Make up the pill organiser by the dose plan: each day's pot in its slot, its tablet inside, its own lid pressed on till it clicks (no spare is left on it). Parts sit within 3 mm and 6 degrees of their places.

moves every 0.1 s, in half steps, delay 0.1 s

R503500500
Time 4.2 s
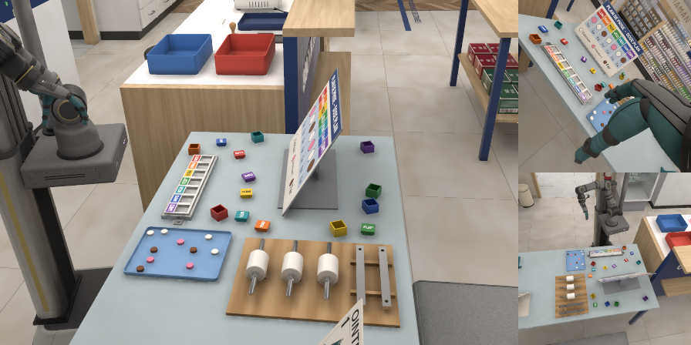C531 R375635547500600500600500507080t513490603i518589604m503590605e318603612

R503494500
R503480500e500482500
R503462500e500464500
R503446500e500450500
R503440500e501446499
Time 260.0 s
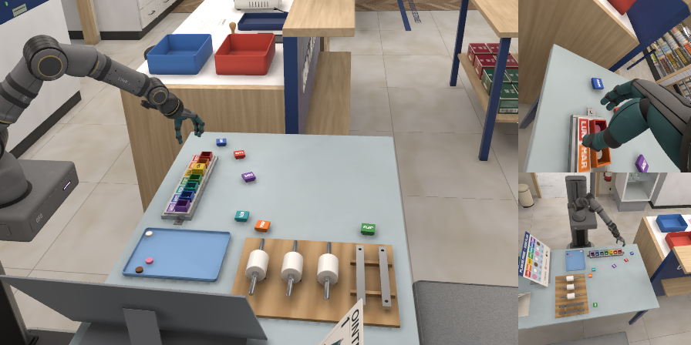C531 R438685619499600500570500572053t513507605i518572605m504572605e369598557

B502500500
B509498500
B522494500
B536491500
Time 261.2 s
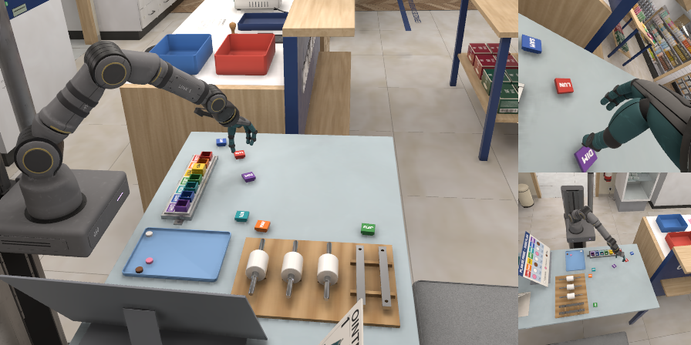C531 R483686601499600500570501572053t513507605i518572605m504572605e414598538

hold
hold
hold
hold
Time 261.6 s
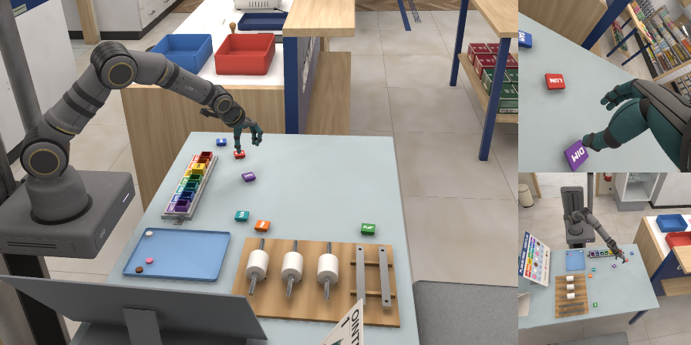C531 R484685600499600500570500572053t513507605i518572605m504572605e415598538

hold
hold
R490502525500520500500
R482506554500542500500
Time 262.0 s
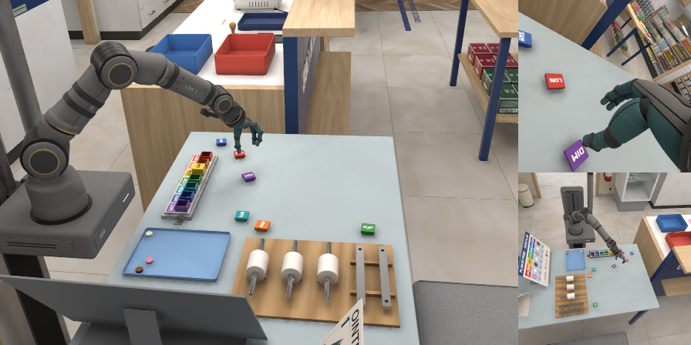C531 R484686601499600500572501570053t513507605i518572605m504572605e415598539

R474508587500562500500
R470504601499574499500e409536652
R473500601499572496500e411554636
R475498588500564494500
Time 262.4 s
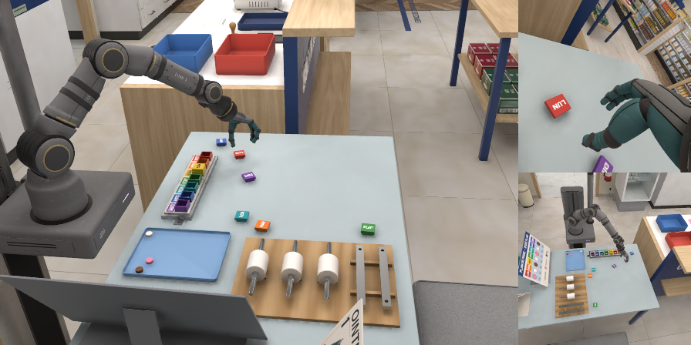C531 R479688617498600500593502536053t513507605i518572605m504572605e401602564

R483498559500542494500
hold
R497498508
hold
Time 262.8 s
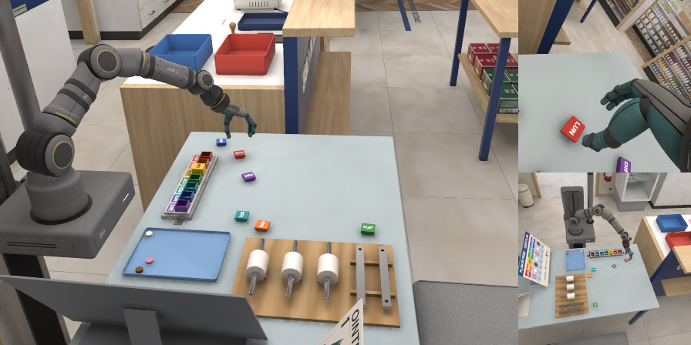C531 R477687624500600500598500518053t513507605i518572605m504572605e396608572

hold
R497524500
R496550501t500502500i500497500m500497500
R496570501t500504500m500499500
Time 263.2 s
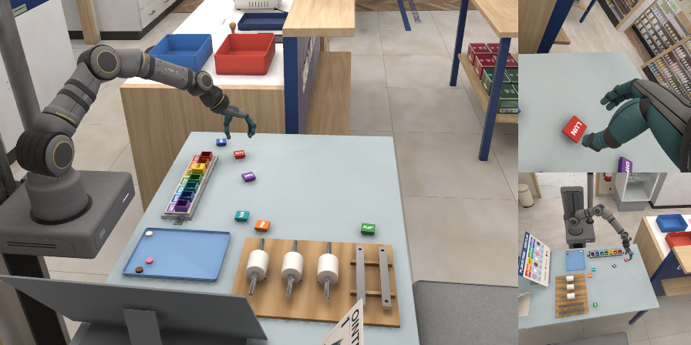C531 R476691625500600500598500518052t513507605i518572605m504572605e396610573

R496572501t501514499i500491500m500495500
R499562499t500503500i500498500m500499500
R499550499t500498500i500501500m500499500
R501530499
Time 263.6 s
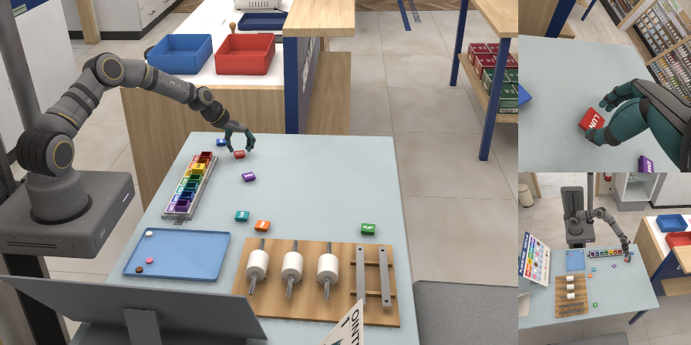C531 R476703625500600500598500518042t513513605i518567605m504569605e397616576

hold
hold
R500498497t500503500i500497500m500497500
Rt500509500i500491500m500492500
Rt500512500i500488500m500488500
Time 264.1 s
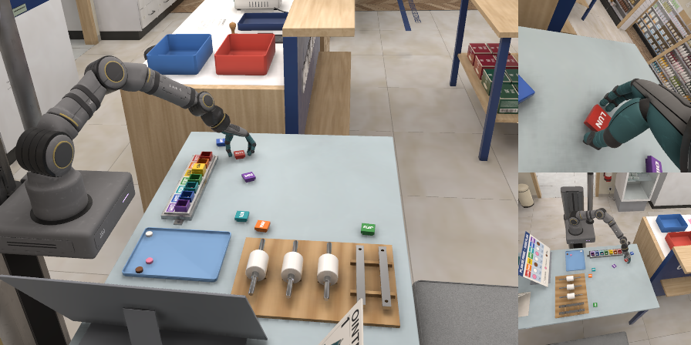C531 R476705625500600500598500518045t513510605i518568605m504568605e397617577

Rt500511500i500489500m500489500
Rt500507499i500495499m500498500
Rt501517495i499490497m500497498
Rt503528490i499484495m500494497
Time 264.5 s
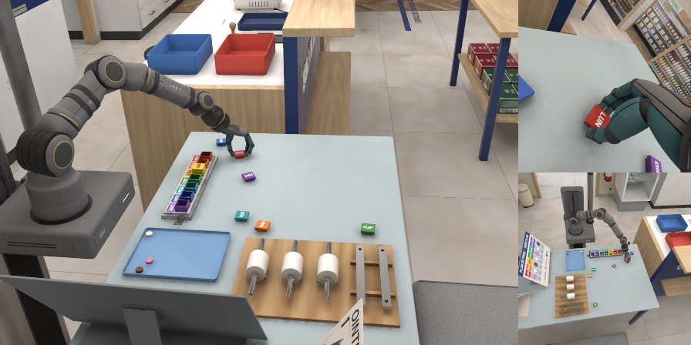C531 R476704625500600500598500518030t513517605i518560606m504560606e397617577

Rt503528490i499483495m500491497
Rt503529490i499480494m500489497
Rt503528490
hold
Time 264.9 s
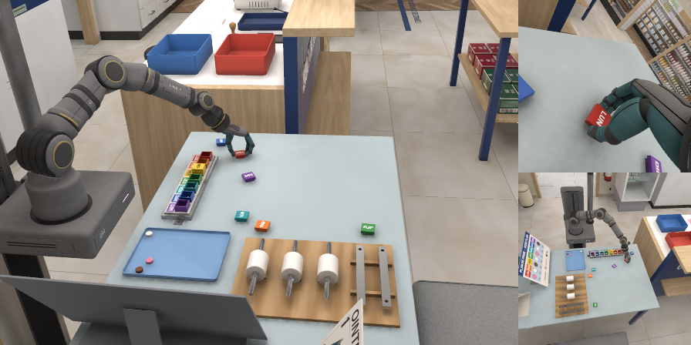C531 R476704625500600500598500518028t513520604i517560605m503560605e397617577

hold
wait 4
R502498496
hold
hold
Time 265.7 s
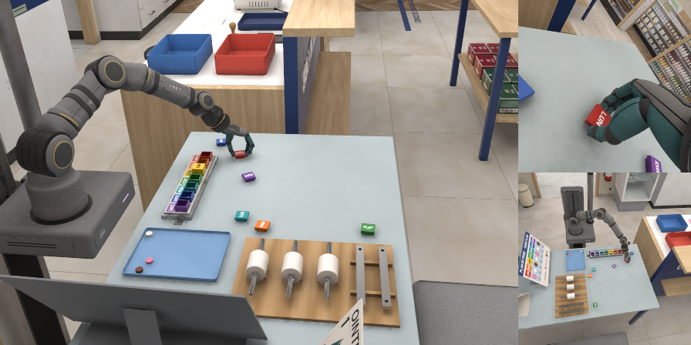C531 R476704625500600500598500518028t513519604i517560605m503560605e397617577

hold
R500464500
R499430499500498500500
R486414494500486500500
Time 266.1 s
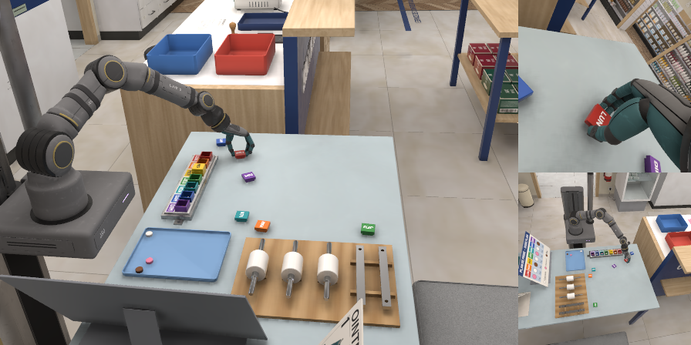C531 R476701625500600500598500518028t513519604i517560605m503560605e396614575

R472426488500468500500
R458452484499446501500
R450474481499430501500t502528490
R444490481499420501500
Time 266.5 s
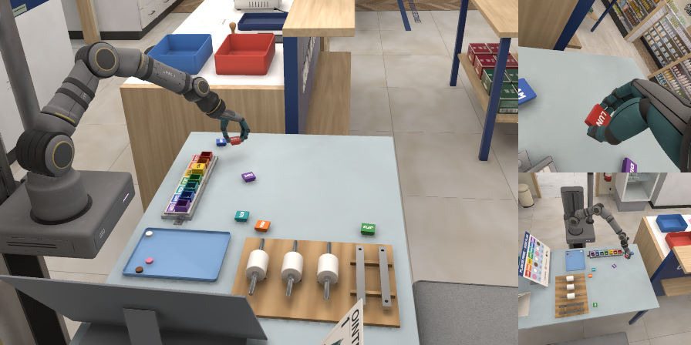C531 R471690623500600500592500539028t513519604i516560605m503560605e397601566

R440496479501414501500
R441498481501414501500
R444496481501414501500
R451496485501414501500
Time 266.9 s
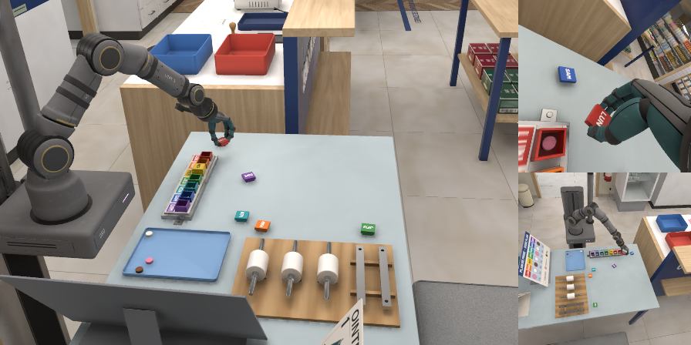C531 R460690620500600499561501579028t512519604i516560605m503560605e409596547

R458498487501416501500
R461506487504434502500
R460518486504456502500
R468518489503478503500
